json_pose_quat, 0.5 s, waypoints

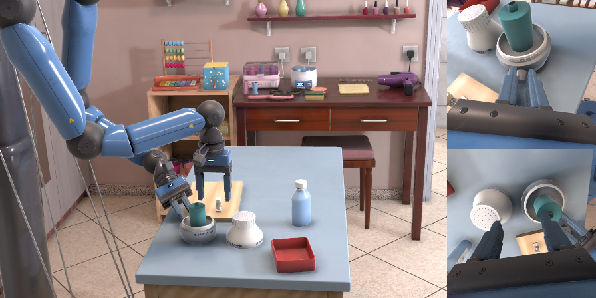R 483 -15 131, 0 0 -100, -100 -3 0, 64. L 391 41 34, 60 -62 -50, -80 -50 -35, 18. Base. Camera 876 -1604 830, -21 92 -33, 98 21 -4
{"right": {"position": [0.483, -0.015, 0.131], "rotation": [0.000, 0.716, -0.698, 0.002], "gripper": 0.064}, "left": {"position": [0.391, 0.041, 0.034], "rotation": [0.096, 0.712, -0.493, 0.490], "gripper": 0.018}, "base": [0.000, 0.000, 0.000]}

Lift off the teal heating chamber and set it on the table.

{"right": {"position": [0.441, -0.016, 0.124], "rotation": [0.001, 0.351, -0.936, -0.001]}, "left": {"position": [0.391, 0.041, 0.033], "gripper": 0.000}}
